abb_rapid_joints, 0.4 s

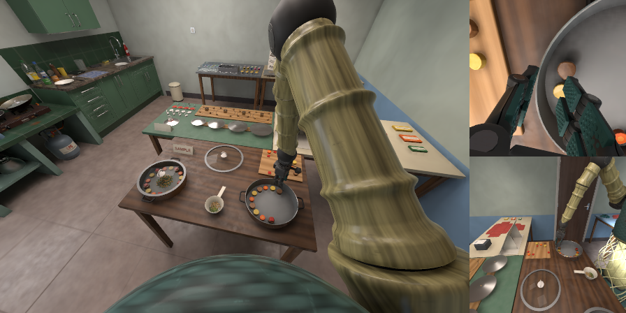R joints 126 -10 -12 115 57 -10 78, 667 -287 98, 11 -11 -99, -73 67 -16, 35. Torso joints 750. Camera 130 -4 803, 72 -3 -69, -4 -100 0
MoveAbsJ [126.1,-9.5,-11.7,115.1,56.6,-10.3,78.5], vmax, fine, tool0;
g_MoveTo 35.0;
Set_torso [750.0];

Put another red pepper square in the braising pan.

MoveAbsJ [119.4,-13.1,-19.9,99.8,49.6,-25.4,80.7], vmax, fine, tool0;
g_MoveTo 30.0;
